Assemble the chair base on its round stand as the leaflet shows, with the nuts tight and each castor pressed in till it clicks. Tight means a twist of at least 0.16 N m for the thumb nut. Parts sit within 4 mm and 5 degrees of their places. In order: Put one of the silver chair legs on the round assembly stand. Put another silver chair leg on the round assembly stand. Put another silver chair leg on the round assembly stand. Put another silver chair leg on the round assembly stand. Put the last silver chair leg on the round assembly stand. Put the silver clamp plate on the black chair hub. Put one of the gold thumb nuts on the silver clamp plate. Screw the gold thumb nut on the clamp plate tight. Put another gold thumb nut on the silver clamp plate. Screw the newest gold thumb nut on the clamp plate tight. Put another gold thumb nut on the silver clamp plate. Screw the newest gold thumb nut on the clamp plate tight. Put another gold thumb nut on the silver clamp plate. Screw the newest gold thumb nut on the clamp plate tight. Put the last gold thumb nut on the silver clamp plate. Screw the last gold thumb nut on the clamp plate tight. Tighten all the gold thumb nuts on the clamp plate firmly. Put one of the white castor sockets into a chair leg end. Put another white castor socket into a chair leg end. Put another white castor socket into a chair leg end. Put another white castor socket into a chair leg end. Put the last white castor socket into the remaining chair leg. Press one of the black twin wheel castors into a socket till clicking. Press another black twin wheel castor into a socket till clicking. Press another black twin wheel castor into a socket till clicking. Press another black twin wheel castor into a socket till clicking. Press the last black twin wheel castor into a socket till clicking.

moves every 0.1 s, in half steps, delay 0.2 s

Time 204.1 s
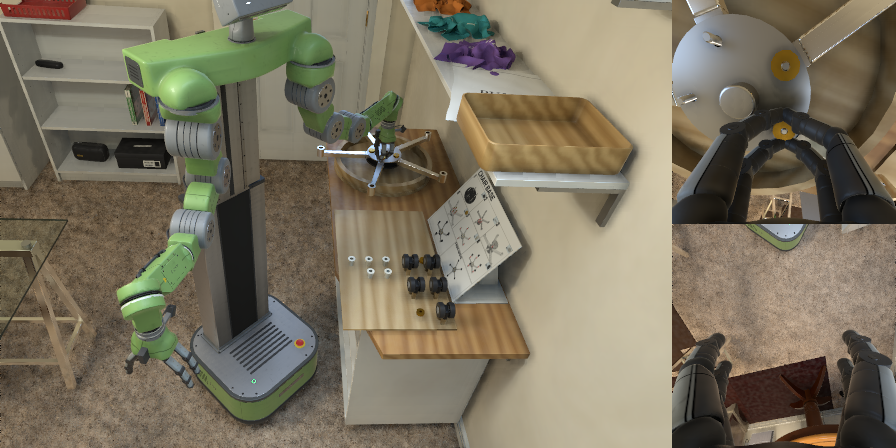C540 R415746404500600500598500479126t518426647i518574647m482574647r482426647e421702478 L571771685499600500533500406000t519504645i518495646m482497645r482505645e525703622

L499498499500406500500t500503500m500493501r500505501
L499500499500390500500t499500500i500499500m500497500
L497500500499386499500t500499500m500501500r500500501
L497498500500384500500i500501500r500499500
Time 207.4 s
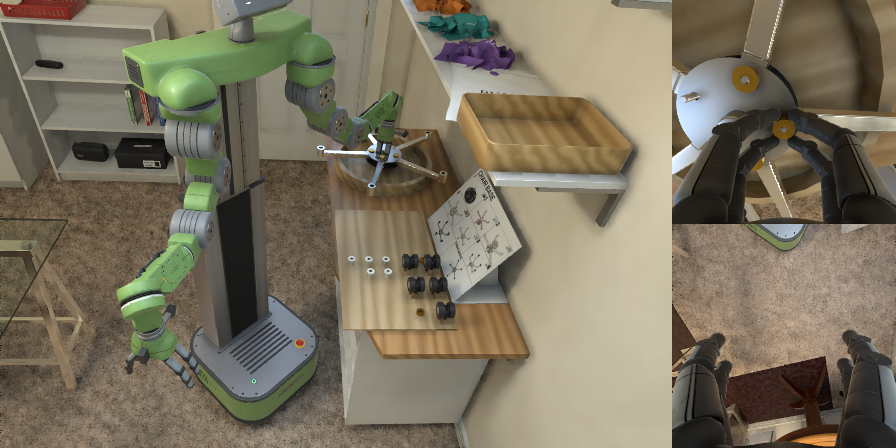C540 R415746404500600500598500479126t518426647i518574647m482574647r482426647e421702478 L571770685500600500473500404008t518512647i518488647m482487647r482512646e525708622

L499504501500486500500t500494500i500505500m500506500
L499500501500488500500t500495500i500505500m500505500r500495500
L497498500500490500500t500498499i500503499m500502499r500497499
Lt500495497i500508496m500507496r500492496
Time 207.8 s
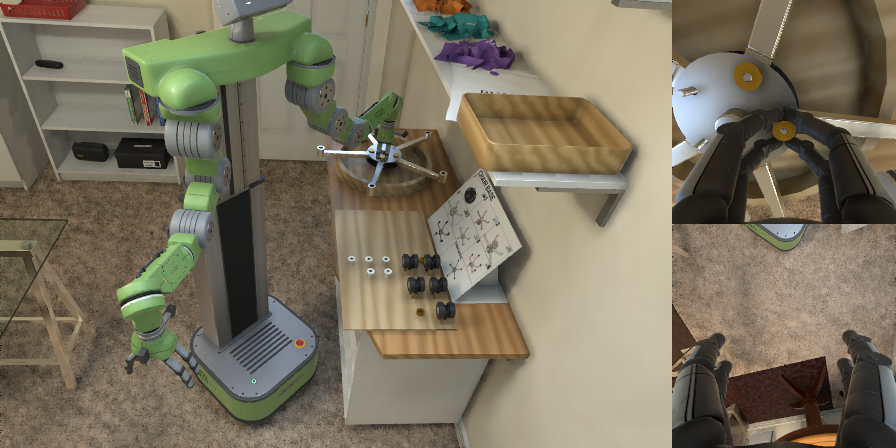C540 R414746404500600500598500479126t518426647i518574647m482574647r482426647e421702478 L571771685500600500483500401000t518507647i518493647m482493647r482509647e526708623

L499500499500510500500t500492495i500511494m500511494r500489494
L499500499500530500500t500494497i500508496m500508496r500492496
L499498499500564500500t500493497i500509496m500509496r500491496
L499498499500598500500r500492497
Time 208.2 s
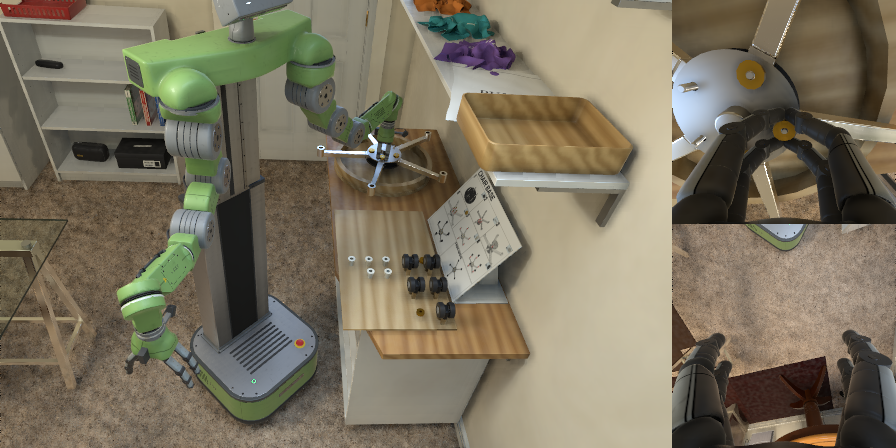C540 R415746404500600500598500479126t518426647i518574647m482574647r482426647e421702478 L571771685500600500475500403000t519506646i518494646m482494646r482506646e526708622

L499498499500612500500
L497496500500614500500t500495498i500509496m500507497r500492497
L497496500499614499500t499494497i500510495m500508496r500491495
L497498500499614499500i500511495m500509496r500490495
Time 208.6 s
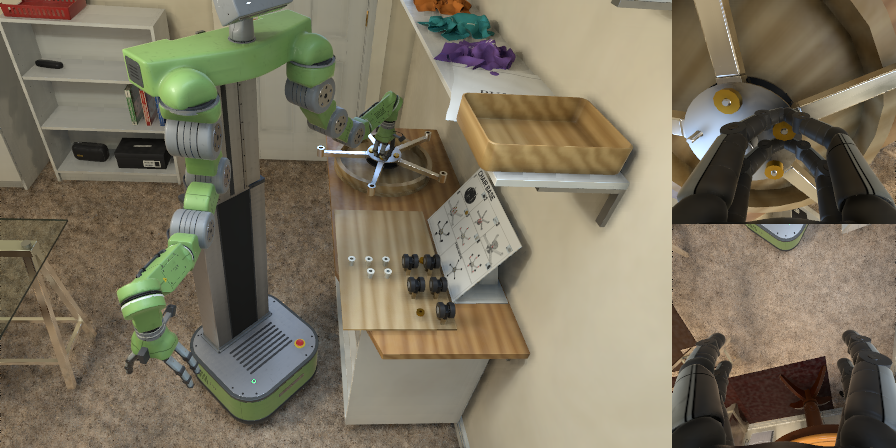C540 R415746404500600500598500479126t518426647i518574647m482574647r482426647e421702478 L571772685500600500414500450000t519503645i518496645m482497645r482504645e526708622

L497498500500616500500t499494497
L497496500501616499500
L497496500501614499500
L497498500500614500500
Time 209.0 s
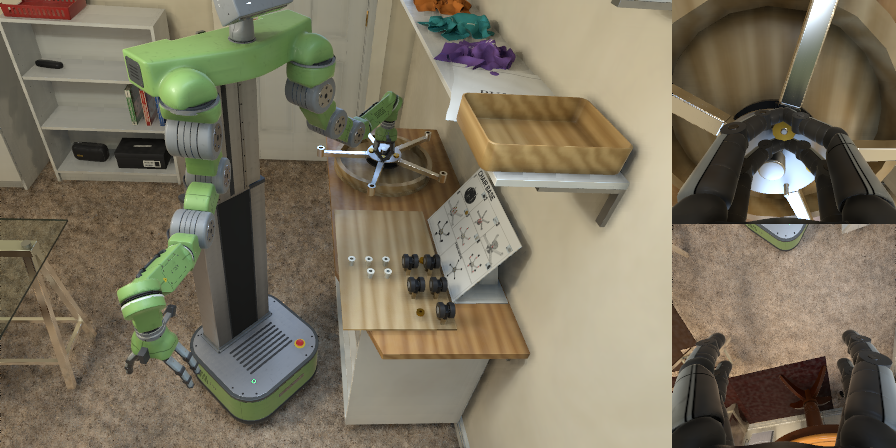C540 R415746404500600500598500479126t518426647i518574647m482574647r482426647e421702478 L571772685500600500403500523000t519502645i518496646m482498645r482504645e525707622

L499498499500616500500i500512494
L499496499500616500500
L497496500500614500500
L499496501500614500500
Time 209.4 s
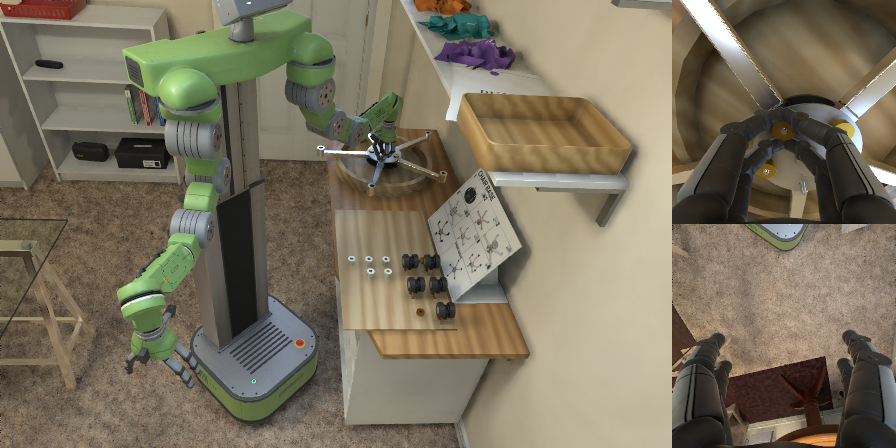C540 R415746404500600500598500479126t518426647i518574647m482574647r482426647e421702478 L571772685500600500455500589000t519502645i518496646m482498645r482504645e525707622

L497498500501614499500
L497496500501616499500
L497496500500616500500e500500500
L499498501500614500500
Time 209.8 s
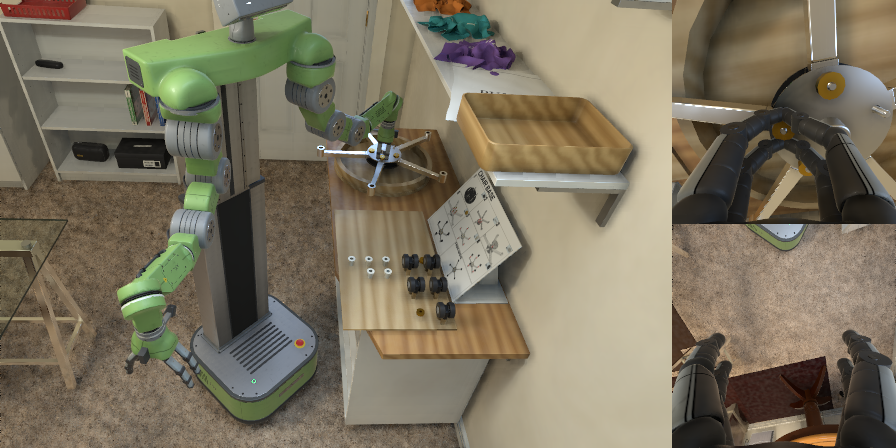C540 R415746404500600500598500479126t518426647i518574647m482574647r482426647e421702478 L571772685500600500538500592000t519502645i518496646m482498645r482504645e525706622

L499496501500614500500
L497496500500616500500
L499496501500616497500m500509495
L500496500500614497500
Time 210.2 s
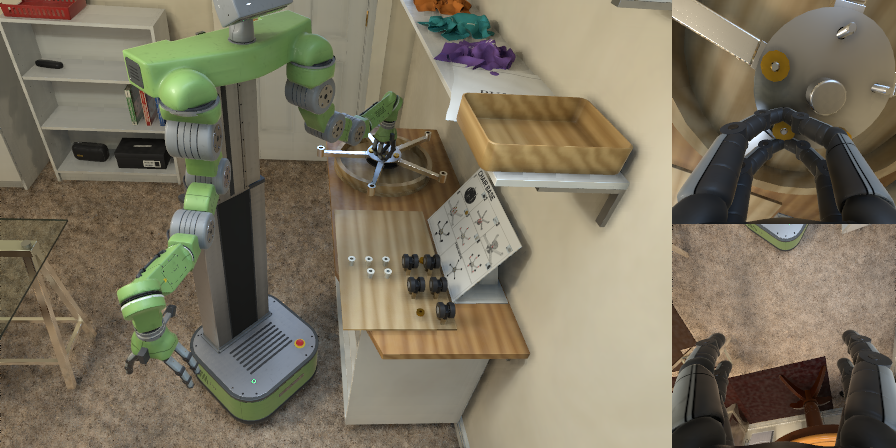C540 R415746404500600500598500479126t518426647i518574647m482574647r482426647e421702478 L571772685499600500595501531000t519502645i518496646m482498645r482504645e526705622

L499496501500614500500
L500496500500616500500
L500496500501616499500
L499496499501606499500
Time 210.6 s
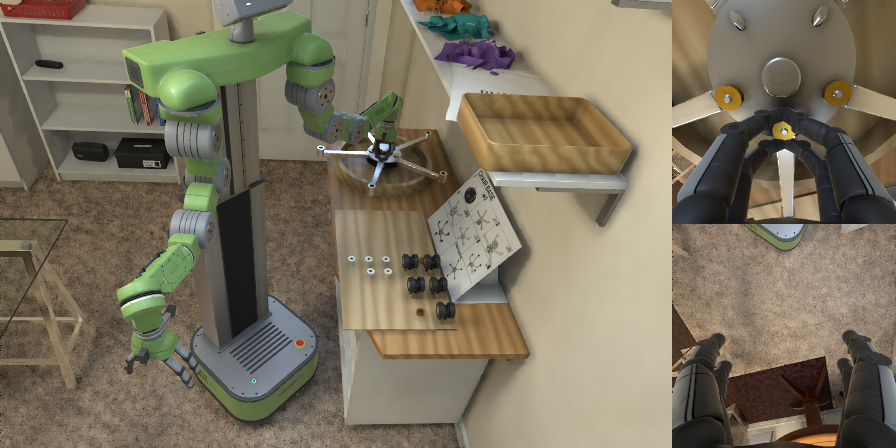C540 R415746404500600500598500479126t518426647i518574647m482574647r482426647e421702478 L571772685500600500578500438000t519503645i518496646m482498644r482504645e526704623

L499496499500566500500
L500496500497524500500
Lt500495498i500510495m500507497r500491496
Lt500496499i500508497m500506498r500492497
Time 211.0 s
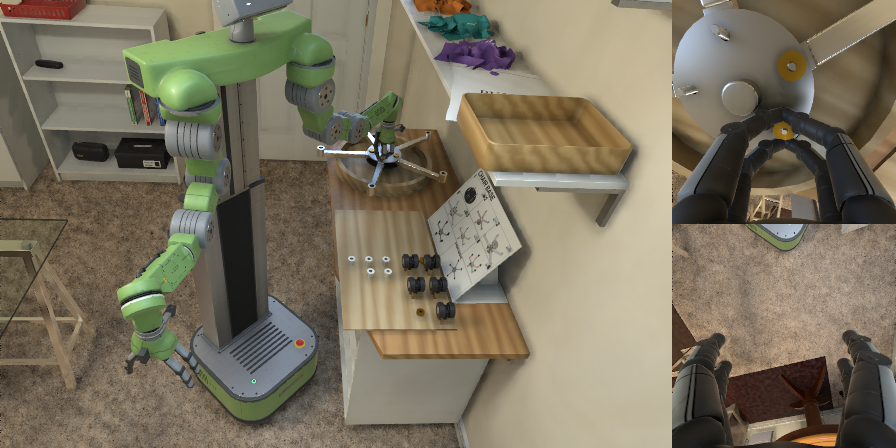C540 R415746404500600500598500479126t518426647i518574647m482574647r482426647e421702478 L571772685500600500538500408000t519503645i518496646m482498644r482504645e526703623

L499496499501500499500t499496498i500509496m500506497
L499496499501506499500t499499498i500505497m500502498r500495497
L499496499500512500500t499505500i500498499m500496500r500502499
L499492499500502500500t499509502i500493501m500491502r500507501
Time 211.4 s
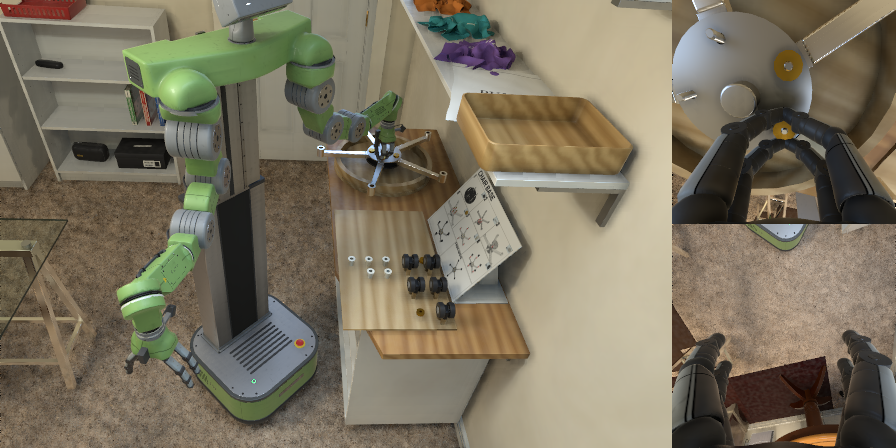C540 R414746404500600500598500479126t518426647i518574647m482574647r482426647e421702478 L571771685500600500537500407000t519503645i518496646m482498645r482504646e525703622

L499490499500482500500t500509502i500492501m500490502r500508501
L499494499500444500500t500507501i500492501m500491502r500507501
L499498499500408500500t500502500i500496500m500495501
L497500500500392500500i500499500m500499500r500501500
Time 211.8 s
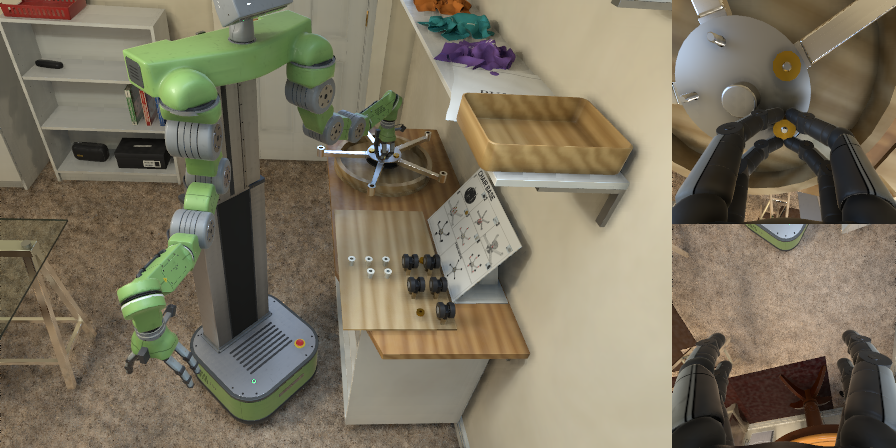C540 R414746404500600500598500479126t518426647i518574647m482574647r482426647e421702478 L571770685500600500544500410005t518511647i518490646m482489646r482510646e526703622

L499500501500390500500m500501500
L499500499499390501500r500499500
L499498499500388500500
L499498499500388500500
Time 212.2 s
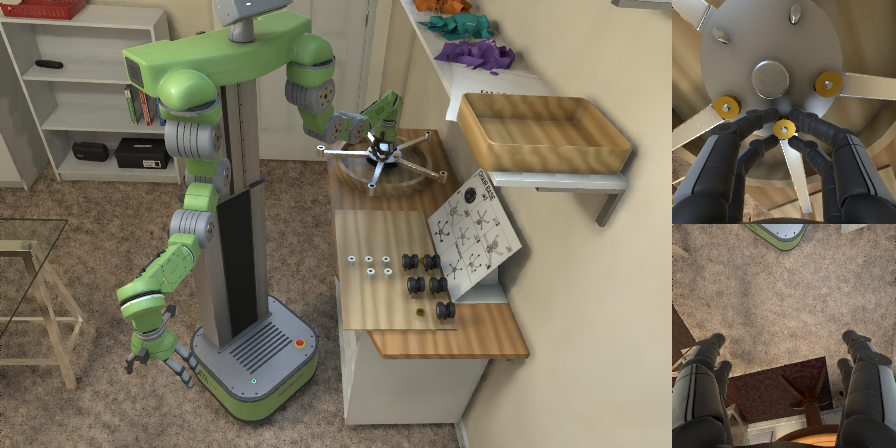C540 R415746404500600500598500479126t518426647i518574647m482574647r482426647e421702478 L571770685500600500595500469009t518512647i518487647m482487647r482513646e526704623

L497498500500390500500
L497498500500390500500
L499500499500388500500
L499498499500388500500
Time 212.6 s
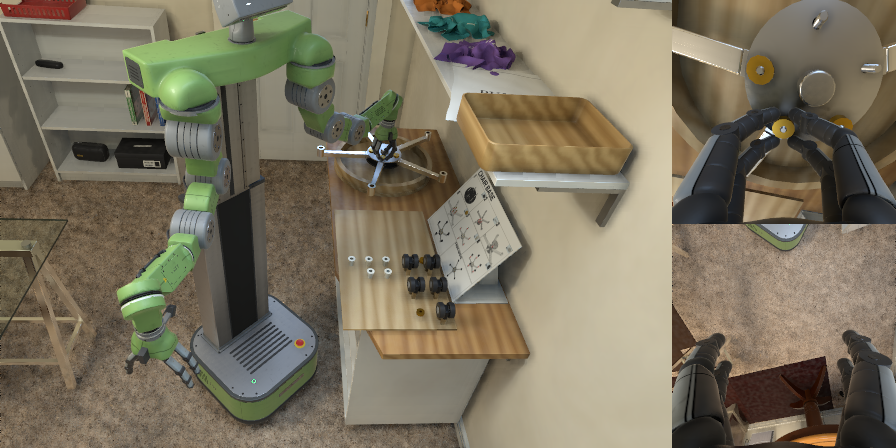C540 R415746404500600500598500479126t518426647i518574647m482574647r482426647e421702478 L571770685500600500587500550009t518512647i518488647m482488647r482512646e525706622

L499498499500390500500
L499498499499390501500
L499498499500388500500
L497498500500388500500
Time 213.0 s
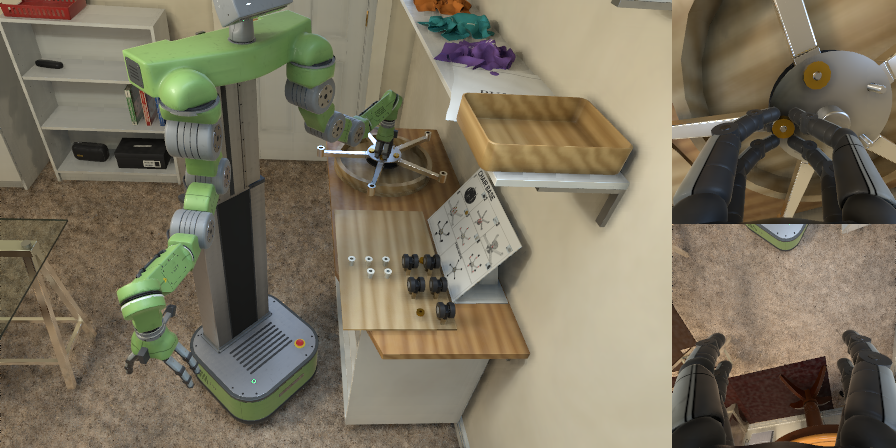C540 R415746404500600500598500479126t518426647i518574647m482574647r482426647e421702478 L571771685500600500521500598009t518512647i518488646m482488647r482512646e525707622

L497500500500390500500
L499498501500390500500
L499500499500388500500
L499498499500388500500
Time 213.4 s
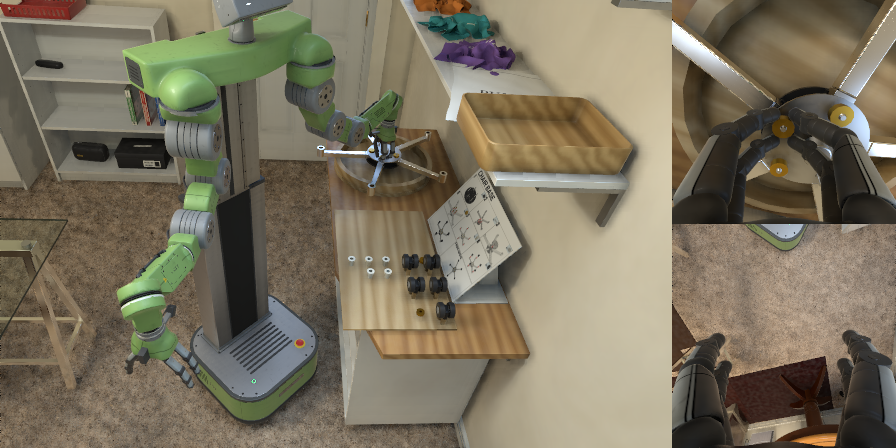C540 R415746404500600500598500479126t518426647i518574647m482574647r482426647e421702478 L571771685500600500441500581009t518512647i518488647m482488647r482512646e525707622

L499498499500390500500
L499498499500390500500
L499498499500390500500
L499498501500388500500
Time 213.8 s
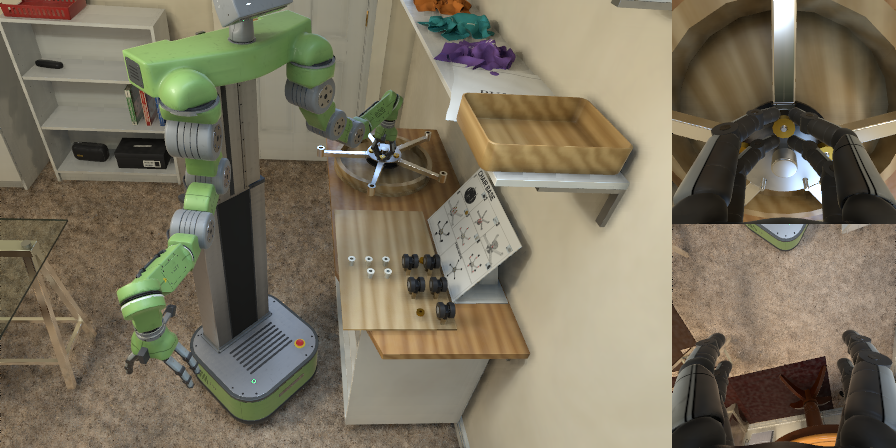C540 R415746404500600500598500479126t518426647i518574647m482574647r482426647e421702478 L571771685500600500400500510009t518512647i518488647m482488647r482512646e526708622

L497498500500388500500
L499498499500390500500
L499500499500398500500
L499498499501436499500
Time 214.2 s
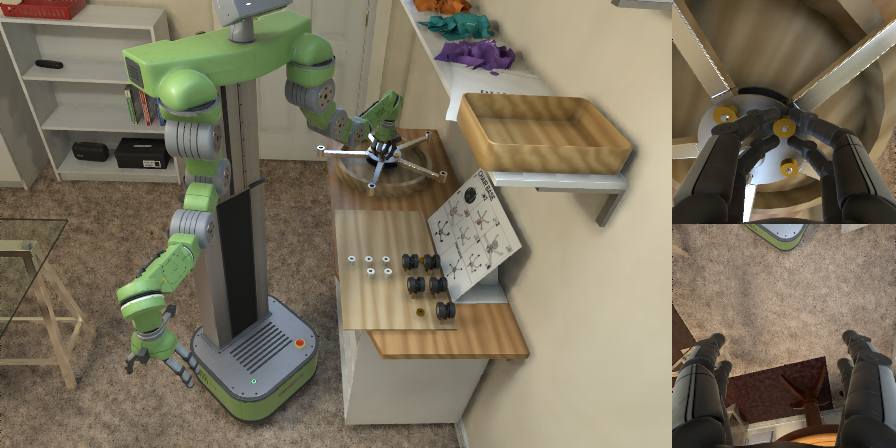C540 R415746404500600500598500479126t518426647i518574647m482574647r482426647e421702478 L571770685499600500427499432009t518512647i518488647m482488647r482512646e526708623

L497496500501476499500
hold
L499500499
hold
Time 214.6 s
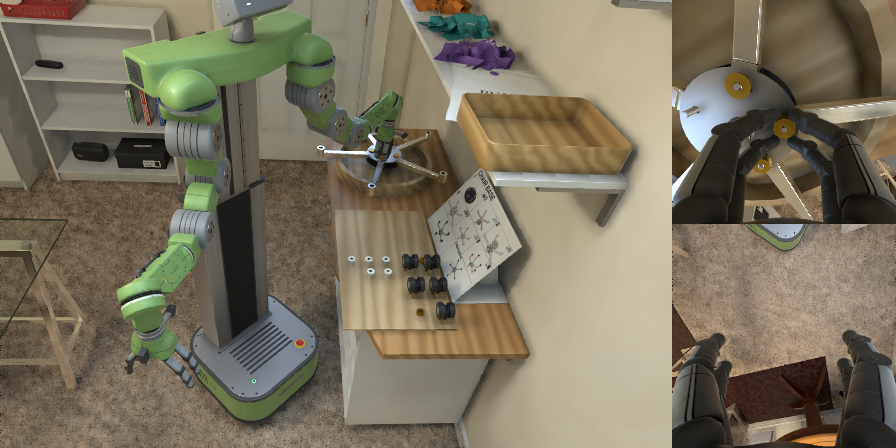C540 R415746404500600500598500479126t518426647i518574647m482574647r482426647e421702478 L570770685500600500459500409009t518512647i518488647m482488647r482512646e525709622

Lt500497500i500503500m500503500r500498500
L499502499500494500500t500495500i500505500m500505500r500496500
L499506499500486500500t500495500m500506500r500496500
L499504499500484500500t500495500i500505500m500506500r500495500
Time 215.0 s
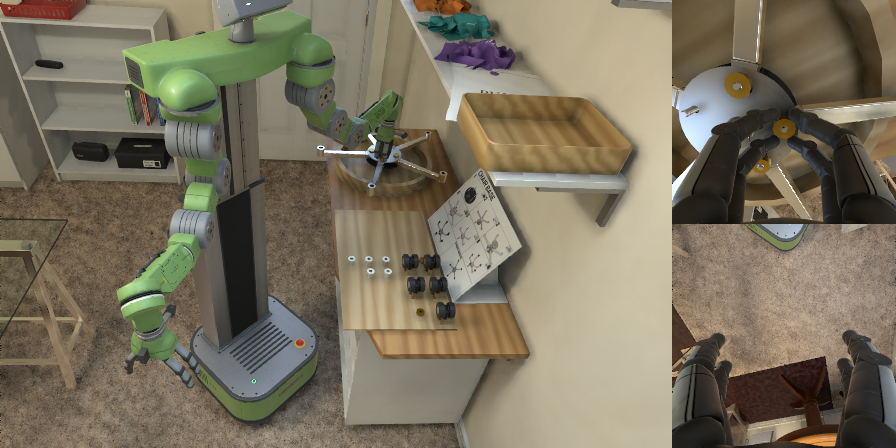C540 R415746404500600500598500479126t518426647i518574647m482574647r482426647e421702478 L571771685500600500459500409006t518511647i518489647m482489647r482511646e525709622

L499500499500488500500t500496500i500505500r500495500
L499500499500490500500t500497499i500504498m500505498r500496498
Lt500489495i500515493m500516492r500485493
L499502499499510499500t500483491i500524487m500525486r500477487
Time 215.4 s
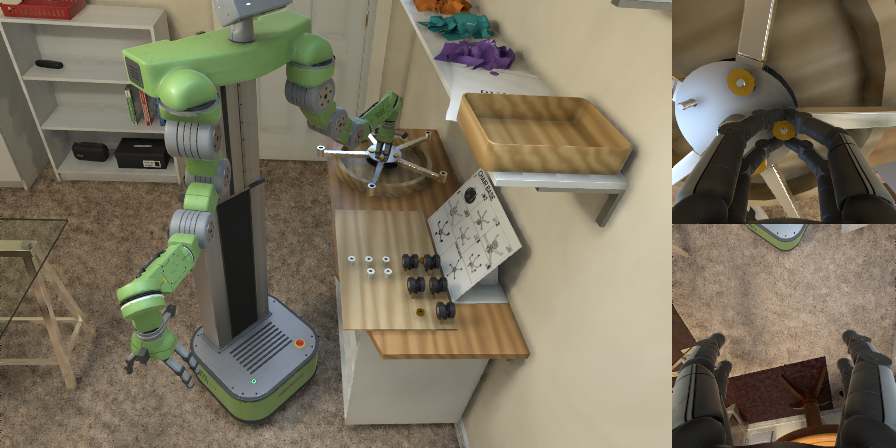C540 R414746404500600500598500479126t518426647i518574647m482574647r482426647e421702478 L571771685500600500469500405000t518507647i518493647m482493647r482507647e526709622

L499500499499530499500t500481490i500526485m500527484r500474486
L499500499500564500500r500476486
L499498499500594500500
L499498499500608500500
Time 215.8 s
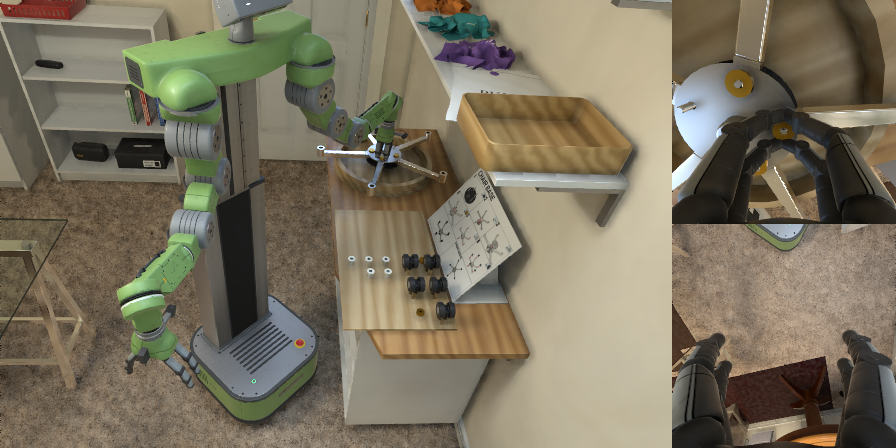C540 R414746404500600500598500479126t518426647i518574647m482574647r482426647e421702478 L571772685500600499455500411000t519503646i518497645m482496646r482503645e525709622

L499500499500612500500
L499498499500612500500
L499498499500612500500
L499498499500612500500
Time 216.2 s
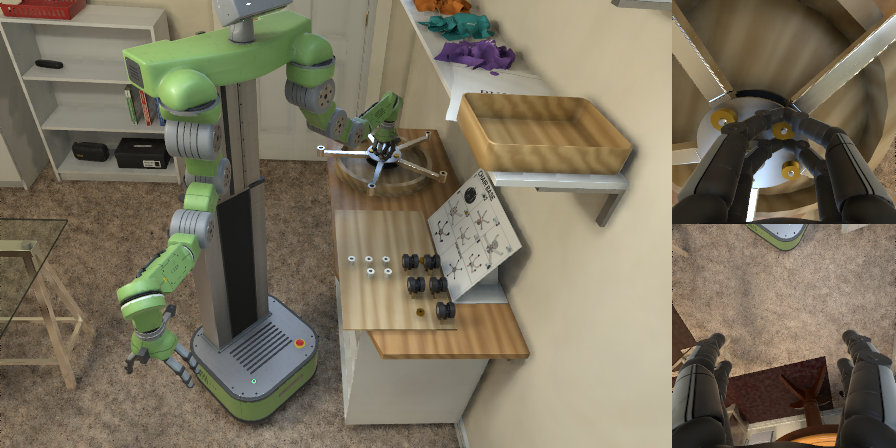C540 R415746404500600500598500479126t518426647i518574647m482574647r482426647e421702478 L571772685500600500404500472000t519503646i518496645m482497646r482503645e526708622

L499498499500612500500
L499498499500612500500
L499498499500610500500
L499498499499610499500
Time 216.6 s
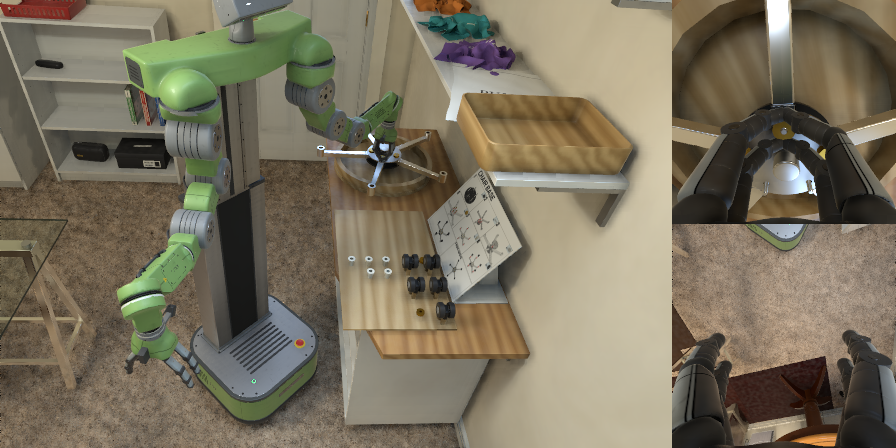C540 R415746404500600500598500479126t518426647i518574647m482574647r482426647e421702478 L571772685500600500415500553000t519503646i518496645m482497646r482503645e526707622

L499498499499612499500
L499498499501612499500
L499498499501612499500
L499498499500612500500
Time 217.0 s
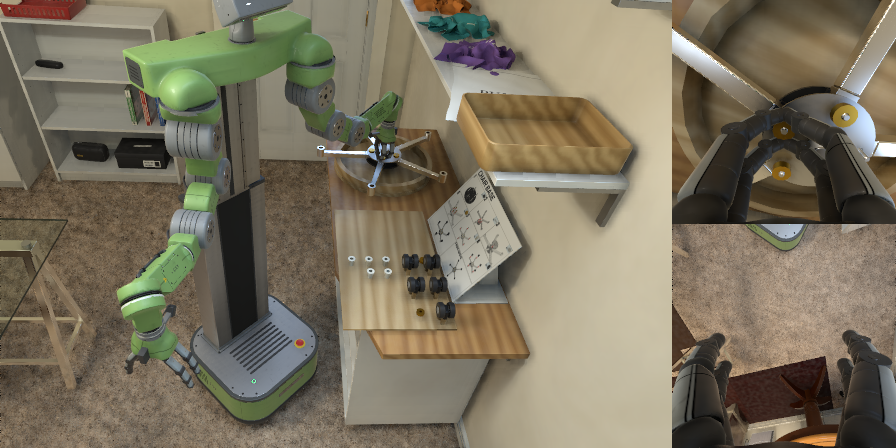C540 R415746404500600500598500479126t518426647i518574647m482574647r482426647e421702478 L571772685500600499483501599000t519502646i518496645m482497645r482504645e525707622

L500498500500610500500
Re500498500 L500498500501610499500m500523486e500504500
L499498499501612499500
L499498499500612500500
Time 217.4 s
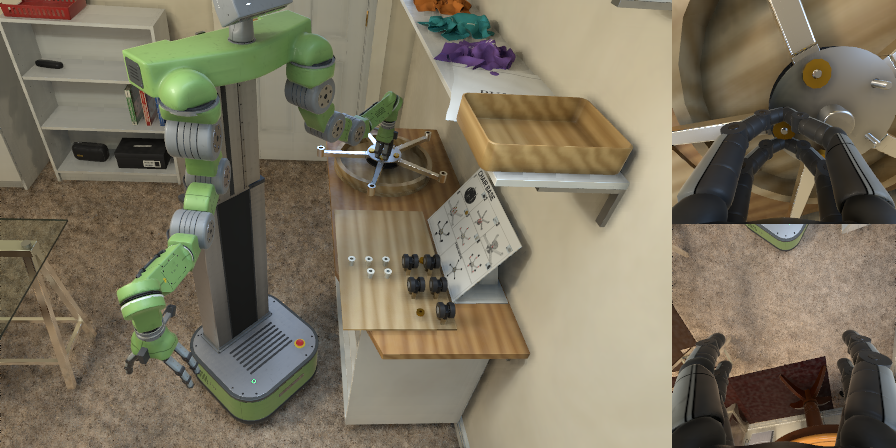C540 R414746404500600500598500479126t518426647i518574647m482574647r482426647e421702478 L571772685500600500562500579000t519502645i518496646m482498645r482504645e526706622

L500498500500612500500
L500498500500612500500
L499498499500612500500
L499498499499612499500
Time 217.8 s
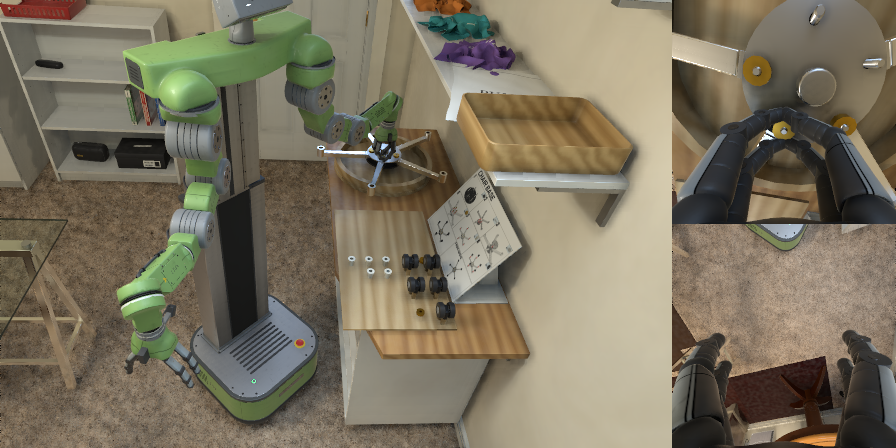C540 R414746404500600500598500479126t518426647i518574647m482574647r482426647e421702478 L571772685500600500600500506000t519502645i518495646m482498645r482505646e526705622

L500500500499612499500i500526485
L499500499500612500500t499488493i500523487m500519489r500478488
L499500499500604500500t499489494i500521489m500516491r500480489
L499500501500564500500t499488493i500524487m500519489r500477487
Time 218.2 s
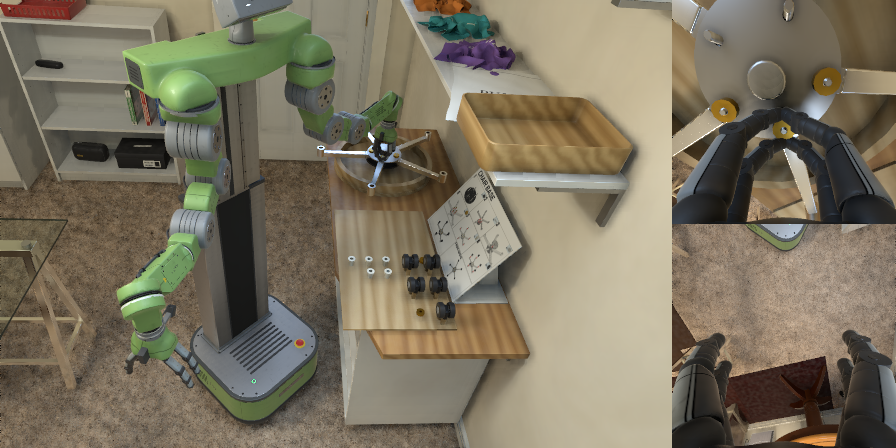C540 R414746404500600500598500479126t518426647i518574647m482574647r482426647e421702478 L571771684500600500571500429000t519502645i518493647m482499645r482507647e526703622

L499500501500524500500t499490495i500520490m500516491r500478489
Lt499489494i500523487m500519489r500475487
Lt499488493i500525485m500521487r500473485
Lt499487493i500526485m500522487
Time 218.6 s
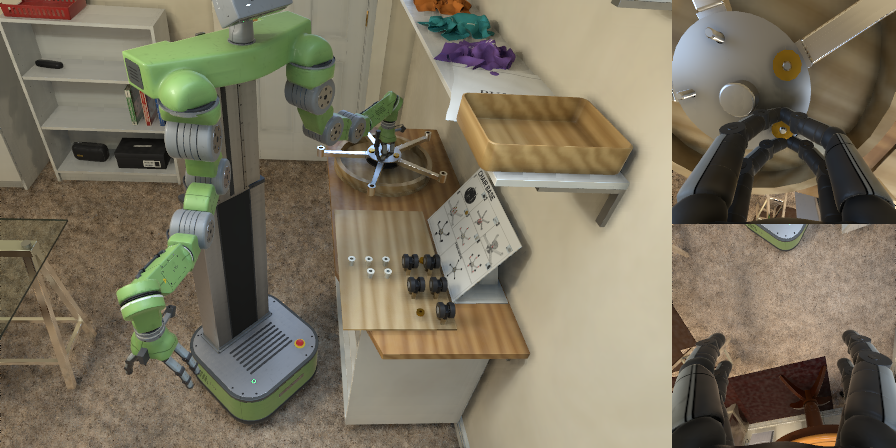C540 R414746404500600500598500479126t518426647i518574647m482574647r482426647e421702478 L571771684500600500537500407000t519501644i518494647m482499645r482508647e526703622

Lt499494496i500517490m500513492r500481490
L500498500t499508500i500500497m500496499r500497497
L500496500t499517502i500488500m500484502r500509500
L499488499t499517503i500486501m500484502r500511500
L499468499t500513502i500485502m500485502
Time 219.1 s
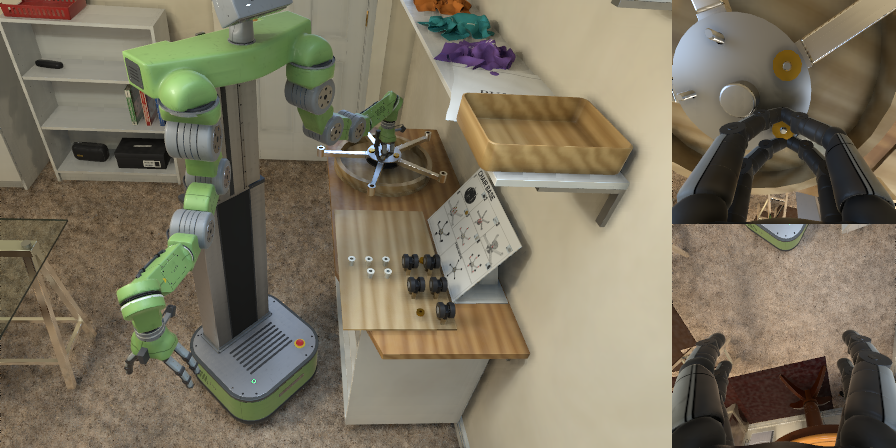C540 R415746404500600500598500479126t518426647i518574647m482574647r482426647e421702478 L571771685499600500538500407000t519504644i518495645m482496645r482508646e526703623

L501456493500498500500t500505501i500493501
L519464457500488500500t500501500i500498500m500498500
L543480419500478500500
L555494398500472500500
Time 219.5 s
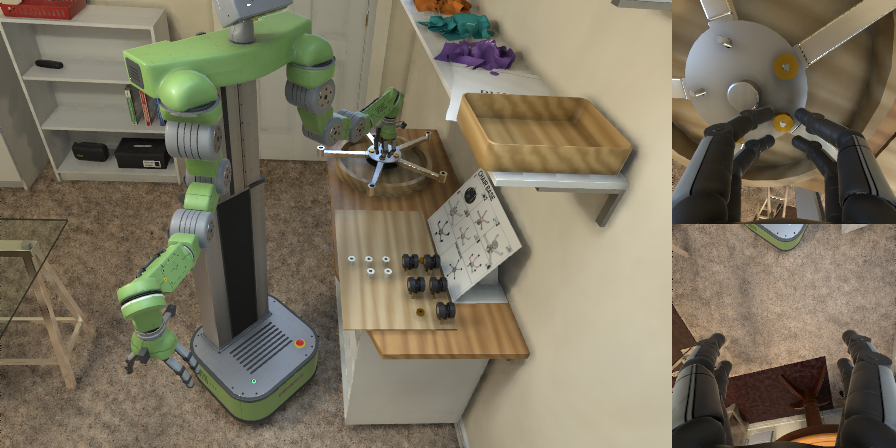C540 R415746404500600500598500479126t518426647i518574647m482574647r482426647e421702478 L572765683500600500539500408023t518520647i518480647m482480647r482518647e526702620

L557498393500470500500
L554500393497470500500
L551500393497470500500
L545500391497468500500
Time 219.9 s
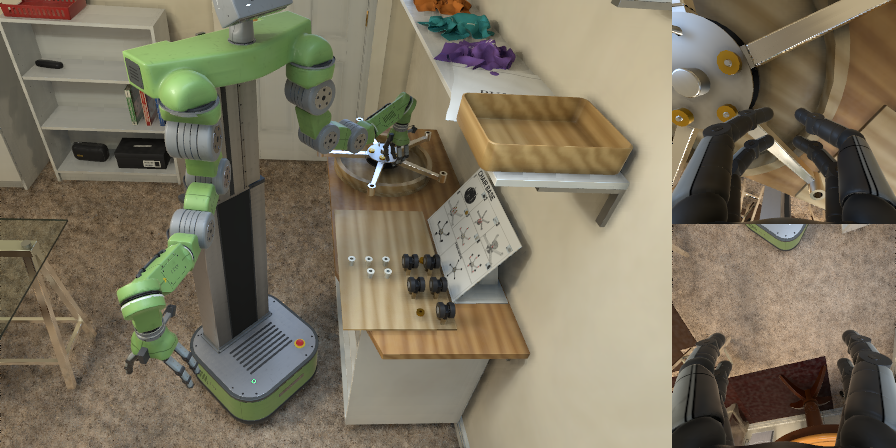C540 R415746404500600500598500479126t518426647i518574647m482574647r482426647e421702478 L584763661500600501558501418023t518519647i518480647m482481647r482519647e528708607

L543500388499468499500
L540498388500470500500
L535498386499468501500
L531498385497468500500
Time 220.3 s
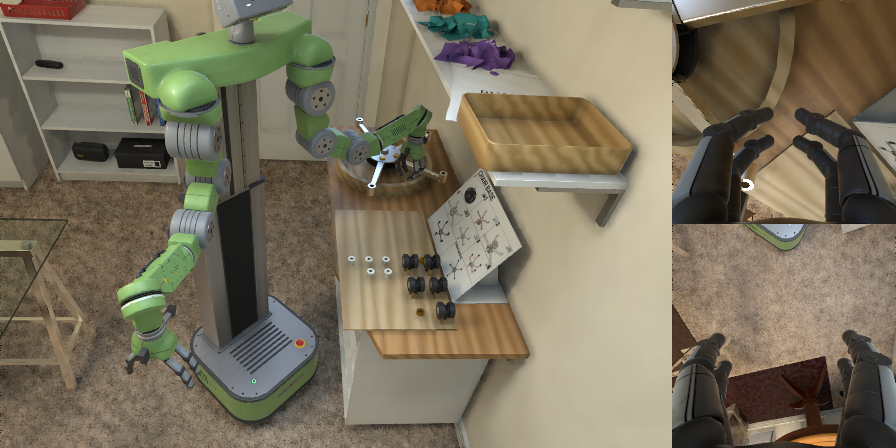C540 R415746404500600500598500479126t518426647i518574647m482574647r482426647e421702478 L595763634500600501577501436023t518519647i518480647m482481647r482519647e529711596

L526500385499468499500
L521498384499466499500
L518498384499466499500
L514500382497466500500
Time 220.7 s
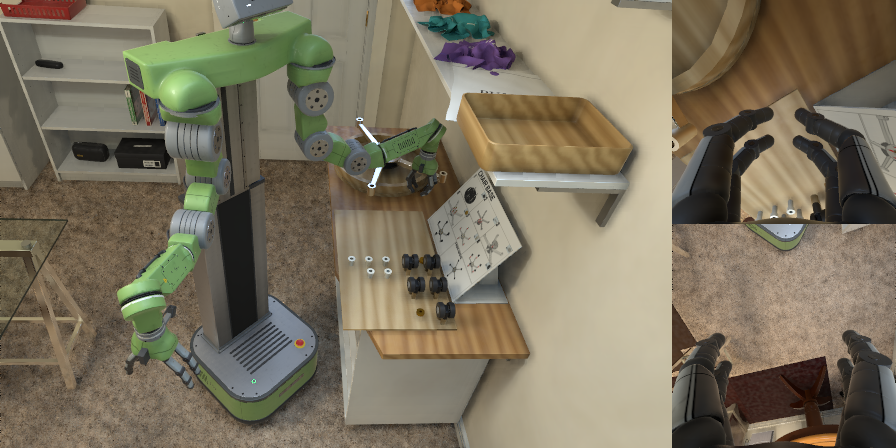C540 R415746404500600500598500479126t518426647i518574647m482574647r482426647e421702478 L602763608500600501591500458023t518519647i518480647m482481647r482519647e529714586

L510500381497466500500
L507498381500466500500
L504498381500466500500
L500498383497466500500
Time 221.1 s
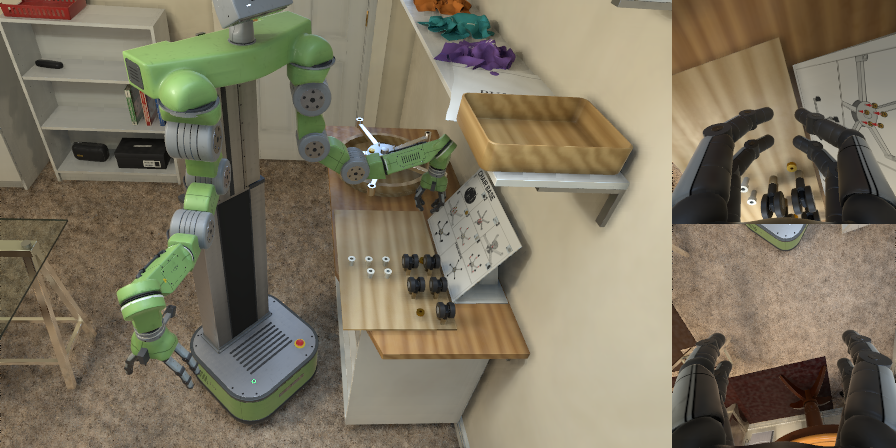C540 R415746404500600500598500479126t518426647i518574647m482574647r482426647e421702478 L605763582500600501598500482023t518519647i518480647m482481647r482519647e529716577

L494498383497466500500
L490498381497466500500
L487498381499466499500
L485498384499466499500
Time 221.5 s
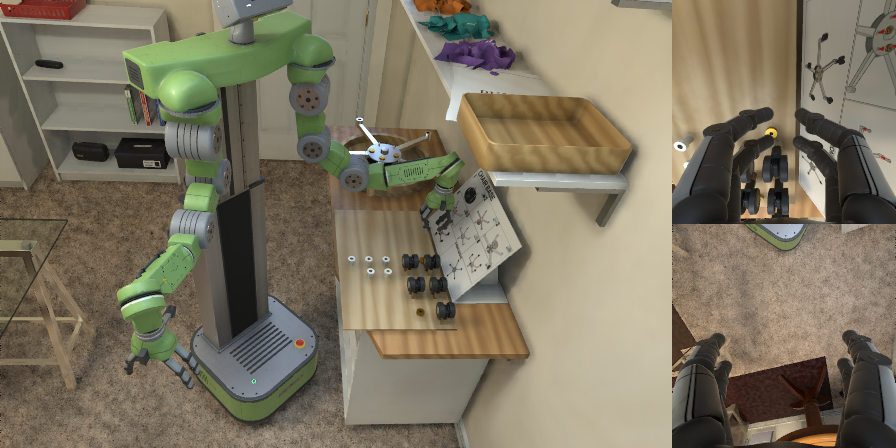C540 R414746403500600500598500479126t518426647i518574647m482574647r482426647e421702478 L604763555500600500600500508023t518519647i518480647m482481647r482519647e530717568

L482498384497466500500
L476500384497466500500
L472498386500468500500
L466498386499468501500
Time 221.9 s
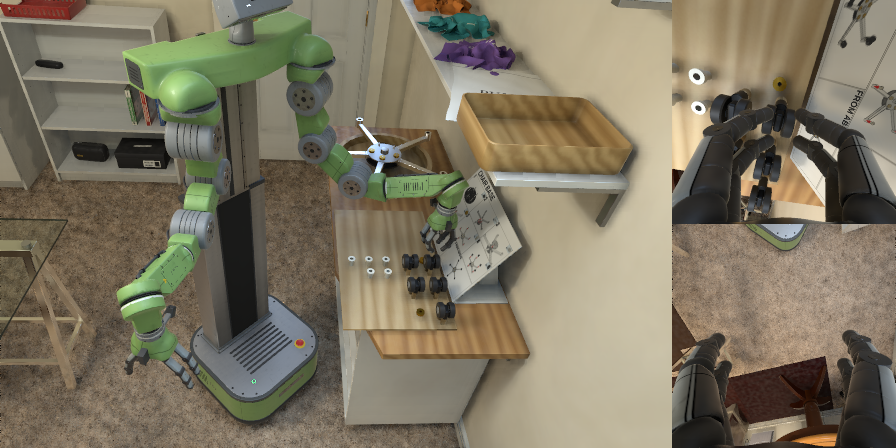C540 R414746403500600500598500479126t518426647i518574647m482574647r482426647e421702478 L601763533500600500595500530023t518519647i518480646m482481647r482519647e531717558

L462498387497468500500
L461502392499470499500
L462508399499472499500
L466524414497476500500
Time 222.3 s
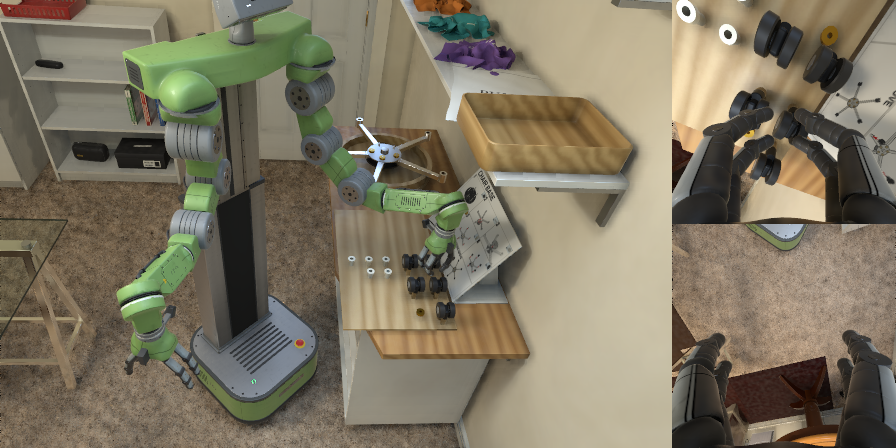C540 R414746403500600500598500479126t518426647i518574647m482574647r482426647e421702478 L594763507500600501585500552023t518519647i518480646m482481647r482519647e530715547

L474540432497480500500
L484548462497488500500
L494546486
L500528500497498500500
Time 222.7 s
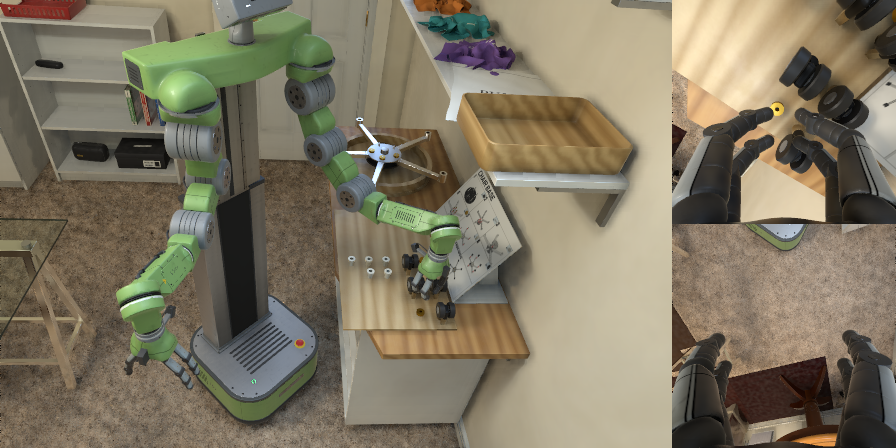C540 R414746403500600500598500479126t518426647i518574647m482574647r482426647e421702478 L587770489500600501575499566023t518519647i518480646m482481647r482519647e530714540

L500510506
L500500506499500499500
L500500503
hold
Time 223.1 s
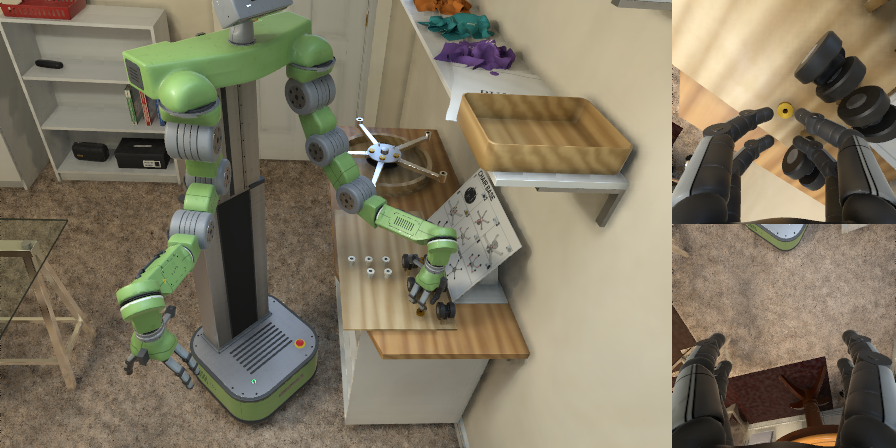C540 R414746403500600500598500479126t518426647i518574647m482574647r482426647e421702478 L587775488500600500574500567023t518519647i518480646m482481647r482519647e529715540

hold
hold
hold
hold
L499498504
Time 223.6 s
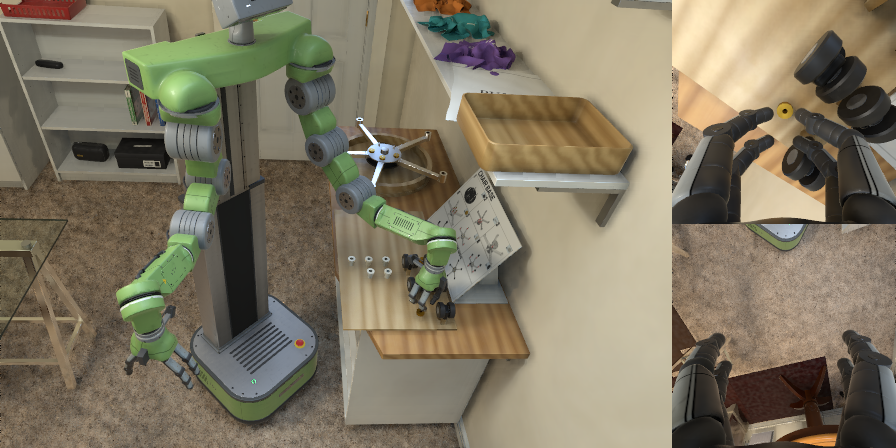C540 R414746403500600500598500479126t518426647i518574647m482574647r482426647e421702478 L587776488500600500575500567023t518519647i518480646m482481647r482519647e529715540

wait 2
L500498503
hold
L500502503e501484499
L499518504
L500536506
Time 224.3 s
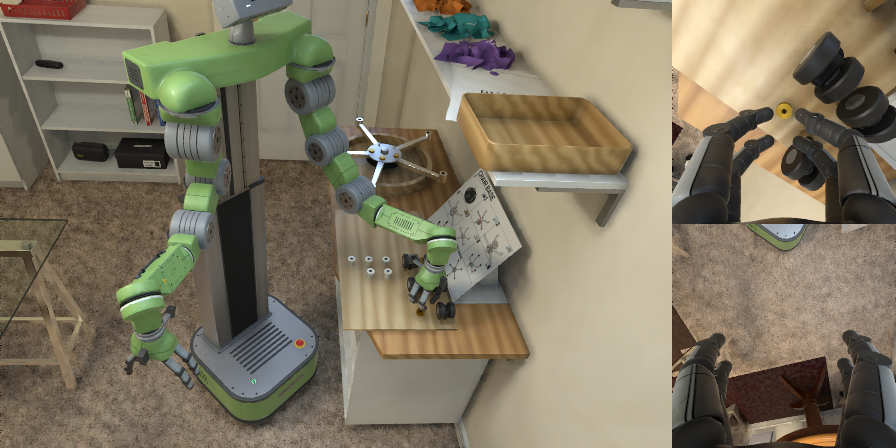C540 R414746403500600500598500479126t518426647i518574647m482574647r482426647e421702478 L587775488500600500575500567023t518519647i518480646m482481647r482519647e529714540

L500548506
L501546501
L499540501
L499528501
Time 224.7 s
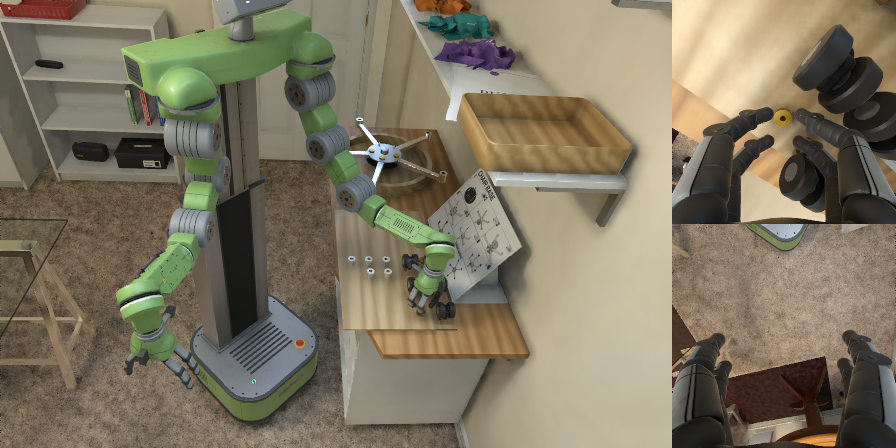C540 R414746403500600500598500479126t518426647i518574647m482574647r482426647e421701478 L587784489500600500575500567023t518519647i518480646m482481647r482519647e530713540

L497514503
hold
hold
L500500503
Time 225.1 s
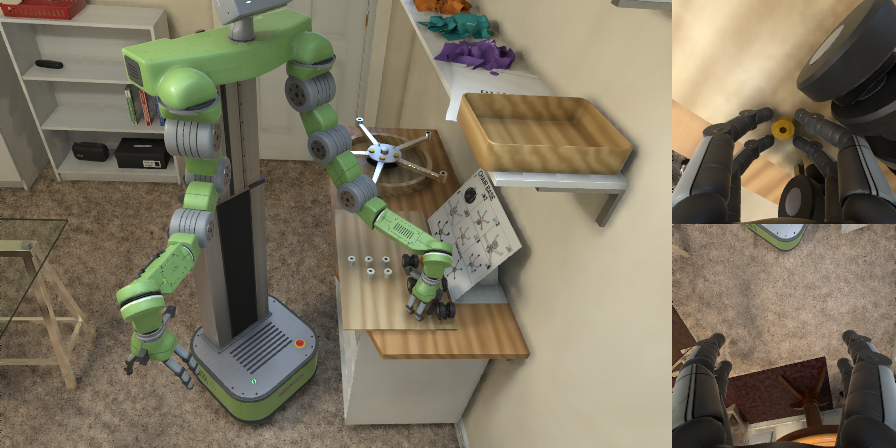C540 R414746403500600500598500479126t518426647i518574647m482574647r482426647e421701478 L587789489500600500575500567023t518519647i518480646m482481647r482519647e530713540

hold
Lt500497500i500503500m500503500r500497500
Lt500495500i500505500m500505500r500495500
Lt500495500
Lt500495500i500505500m500505500r500495500
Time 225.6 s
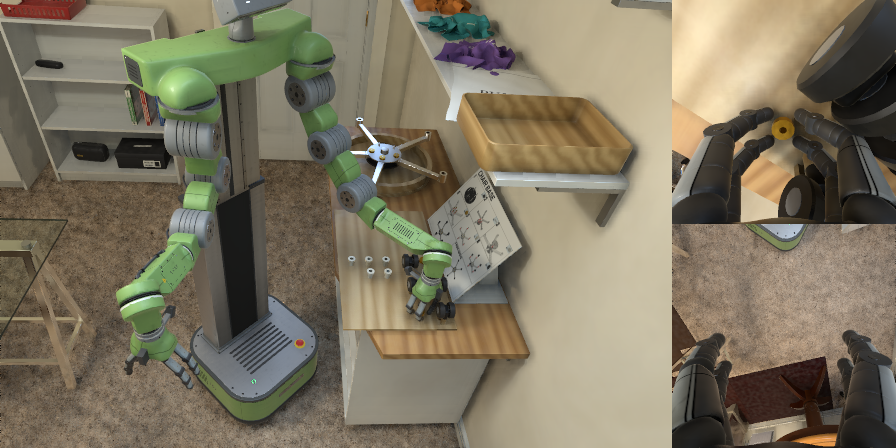C540 R414746403500600500598500479126t518426647i518574647m482574647r482426647e421701478 L587789489500600500575500567018t518517647i518482647m482483647r482517647e530713540

Lt500495500i500505500m500505500r500495500
Lt500495500i500505500m500505500r500495500
Lt500495500i500505500m500505500r500495500
Lt500495500i500505500m500505500r500495500
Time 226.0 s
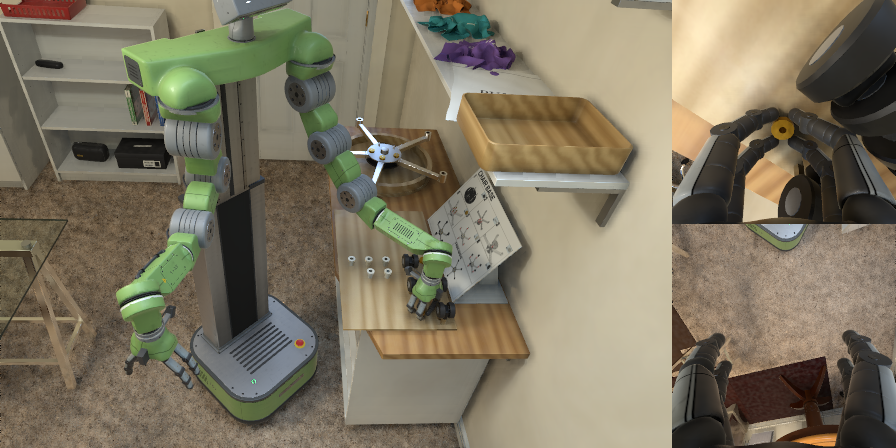C540 R414746403500600500598500479126t518426647i518574647m482574647r482426647e421701478 L587789489500600500575500567006t518511647i518488647m482488647r482511647e530713540

Lt500495500i500505500m500505500r500495500
Lt500500499i500501500m500506500r500495500
Lt500496498i500505498m500506498r500495498
Lt500496497i500506496m500506496r500494496
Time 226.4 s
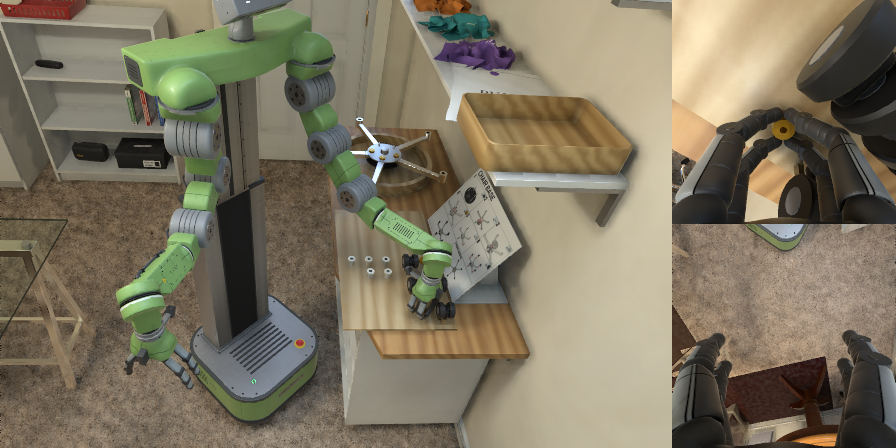C540 R414746403500600500598500479126t518426647i518574647m482574647r482426647e421701478 L587789489500600500575500567000t518507647i518492647m482492647r482507647e530713540

Lt500494498i500507497m500507496r500493496
hold
L500496503
L499480501r500494498
